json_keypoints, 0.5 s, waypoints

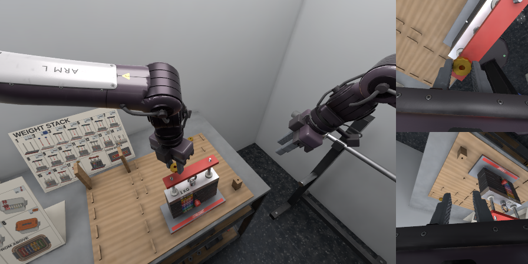R 469 -294 355, 22 33 -92, -87 49 -3, 34. L 439 40 324, 0 0 -100, -57 -82 0, 30. Base. Camera 138 -8 761, 71 -5 -70, -7 -100 0
{"right": {"points": [443.2, -333.7, 465.1, 493.0, -307.2, 355.8, 445.9, -280.5, 354.2]}, "left": {"points": [438.9, 40.0, 444.4, 424.6, 19.3, 324.4, 453.3, 60.7, 324.4]}, "base": [0.0, 0.0, 0.000]}

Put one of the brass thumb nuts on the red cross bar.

{"right": {"points": [443.1, -334.4, 465.1, 492.9, -307.9, 355.8, 445.8, -281.2, 354.2]}, "left": {"points": [421.0, 52.5, 438.9, 415.3, 44.5, 318.9, 426.5, 61.0, 318.9]}, "base": [0.0, 0.1, 0.000]}
